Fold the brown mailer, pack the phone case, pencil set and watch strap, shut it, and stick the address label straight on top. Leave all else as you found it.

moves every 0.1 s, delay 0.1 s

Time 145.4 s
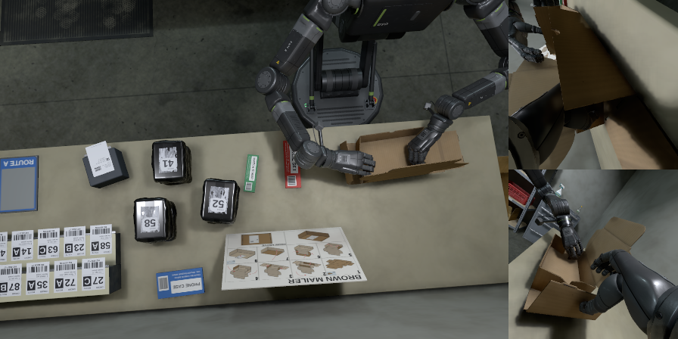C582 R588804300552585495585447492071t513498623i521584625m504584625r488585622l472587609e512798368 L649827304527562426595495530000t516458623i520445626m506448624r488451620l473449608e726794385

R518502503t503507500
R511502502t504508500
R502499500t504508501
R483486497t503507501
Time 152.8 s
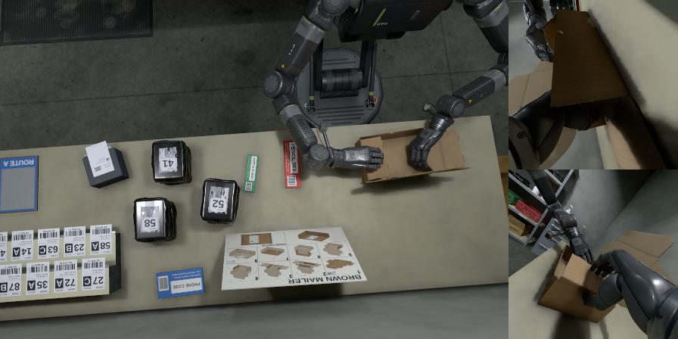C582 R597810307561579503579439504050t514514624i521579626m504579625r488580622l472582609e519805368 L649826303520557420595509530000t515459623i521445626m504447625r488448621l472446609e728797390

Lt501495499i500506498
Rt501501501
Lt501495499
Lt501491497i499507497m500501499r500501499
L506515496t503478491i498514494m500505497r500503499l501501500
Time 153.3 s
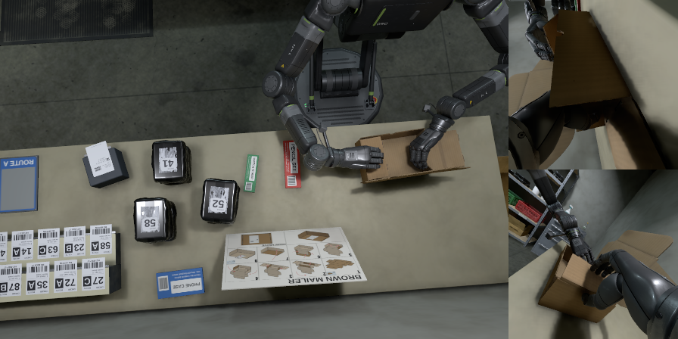C582 R597810307561579503579439504050t515514625i521579626m504579625r488580622l472582609e518805368 L649827303519558421595510530000t514461624i521445626m504447625r488448622l472446609e728797390

Rt501501500 L506515496497501500500t505464481i498522490m501509495r501504498
Lt507459475i498525487m501510494r501505498l501502499
L506515497497501500500
L505515496
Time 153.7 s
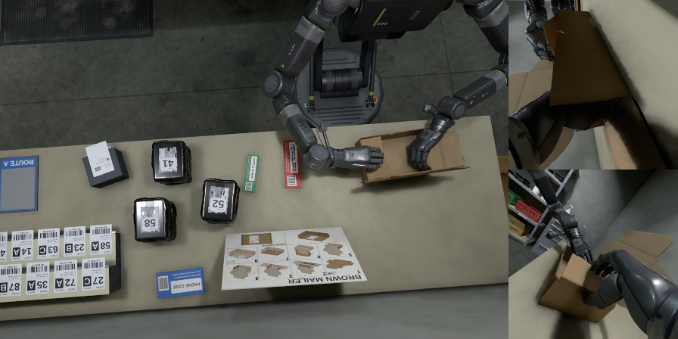C582 R597810307561579503579439504050t515514625i521579626m504579625r488580622l472582609e518805368 L649827303518559422595510530000t515459623i521446625m505448624r488449621l473447609e728796390

Lm500510495
Rt501500500
hold
R502502498501500501500
R504508496500500508500
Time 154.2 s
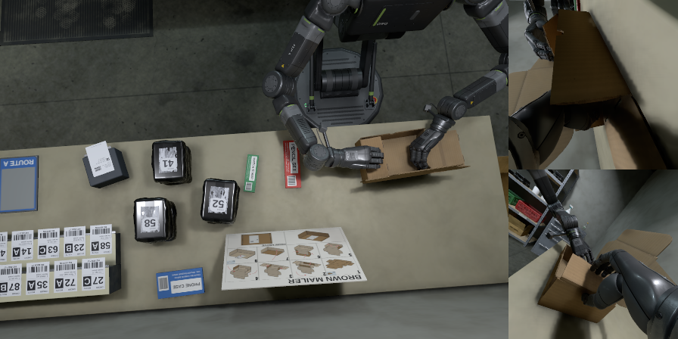C582 R597810307561579503579439504050t515514625i521580626m504579625r488580622l472582609e519805368 L649827303518560422595510530000t515459623i522446625m505448624r488450621l473447609e728796390

R507515494500500516500i500497500m500498501r500497500l500498500e500486489
R507516492500500520500t500507499m500499500l500497500
R506513492500499520500t500510499i500496500m499498500r500494500l500495500
R506511492499496519500t500507499
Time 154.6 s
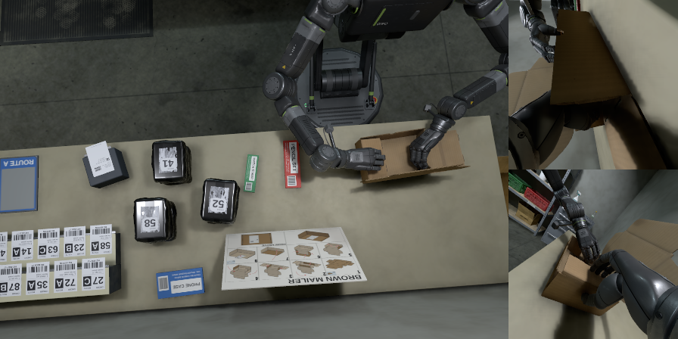C582 R598815305546589502589454505047t516516624i521577626m505579625r488578622l472580609e519800364 L649827303518560422595510530000t515459623i522446625m505448624r488449621l473447609e728796390

R506510492498494517500t499505500i500496500m500496500r500495500l500495500
R504508494498494514500i500496499r500496500
R502507495497496511500t499505499i500496499m500497500r500499500l500497500
R500507496497497509500t499506499i500496500m500497500r500499500l500497500
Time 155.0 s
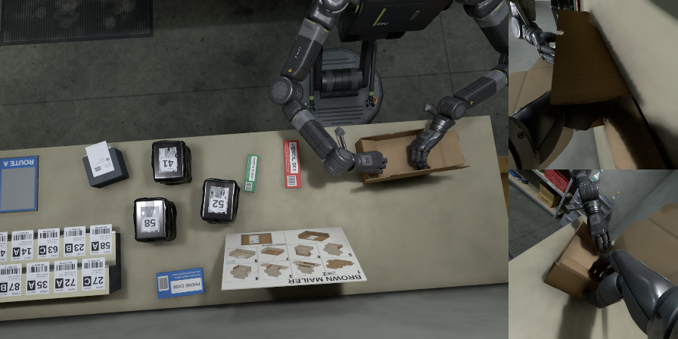C582 R599818303522597502597477512039t516521624i521574625m504575625r488572622l472574609e524794358 L649827303518560422595510530000t515459623i522446625m505448624r488450621l473447609e728796390

R500507496497497508500r500499500
R500506496497497508500t500504500m500498500l500498500
R500507497496497509500t500504500i499497500m500498500r500499500l501498500
R500508496492498510500i499496499m500498500r500499500l501497500
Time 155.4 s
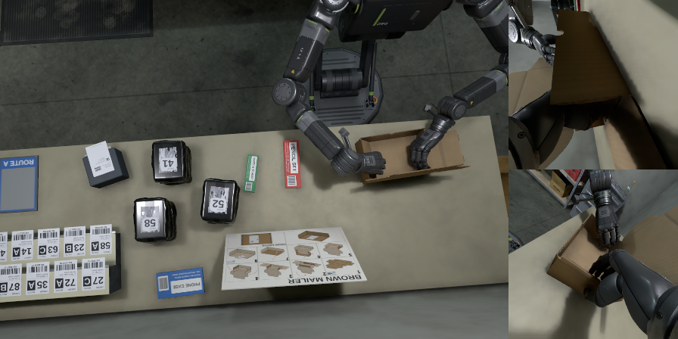C582 R598821302510599498598490517031t516525624i521571625m504572625r488571622l472571609e526791355 L649827303518560422595510530000t515459623i522446625m505448624r488449621l473447609e728796390

R501509496489498510500t500504499i500495499m500497500r500499500
R501509495488497511500r500499500l500498500
R501510495488497510500r500499500
R500508496493499504500t499503500i500495500m500499500r500499500l500499500
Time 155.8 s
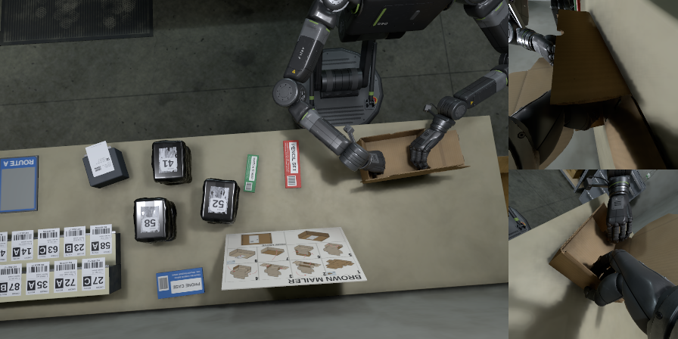C582 R598823301497599484598507521026t516528623i521569625m504569625r488570622l473568609e526790355 L649827303518560422595510530000t515459623i522446625m505448624r488449621l473447609e728796390

R497505497498500497500t499505499i499495499r500498500
R496504496501500493500t500506499i499495499m500499500
R497504496502500493500t500506499i499494499
R497504496502500493500t501508498i500491498m500497499r500498499l500498500
